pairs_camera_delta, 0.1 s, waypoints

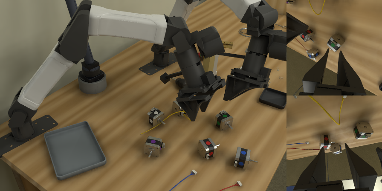R 154 50 872, 40 89 23, 66 -46 59, 50. L 256 4 924, -23 95 22, 60 -4 80, 26. Camera 651, 0 -80 -60

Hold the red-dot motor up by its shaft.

R: position x=+18 y=+47 z=-48 rotation rx=+3.7 ry=-13.6 rz=-8.6 grip=-24 | L: position x=-3 y=+7 z=-8 rotation rx=+2.0 ry=-3.5 rz=-2.1
